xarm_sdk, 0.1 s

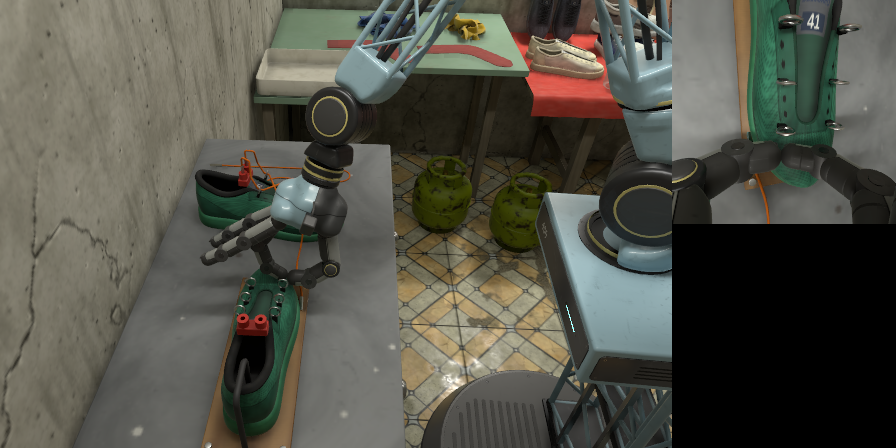R 618 116 70, 29 34 -90, 96 -6 29, 0, tips 0 -15 158, 30 121 160, 0 7 160, -30 124 158. Camera 481 700 701, 7 -75 -65, -99 -10 1
arm.set_servo_cartesian([618.3, 116.2, 69.6, 162.3, -20.0, 92.7])
arm.set_gripper_position(0)
arm.move_thumb(0.0, -14.7, 157.7)
arm.move_index(30.3, 121.0, 160.2)
arm.move_middle(0.0, 7.1, 159.9)
arm.move_ring(-30.3, 123.7, 157.5)

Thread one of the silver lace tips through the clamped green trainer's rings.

arm.set_servo_cartesian([618.5, 115.2, 73.0, 162.3, -20.0, 92.7])
arm.move_thumb(0.0, -9.7, 157.7)
arm.move_index(30.3, 124.7, 155.9)
arm.move_middle(0.0, 6.7, 160.1)
arm.move_ring(-30.3, 124.9, 157.6)
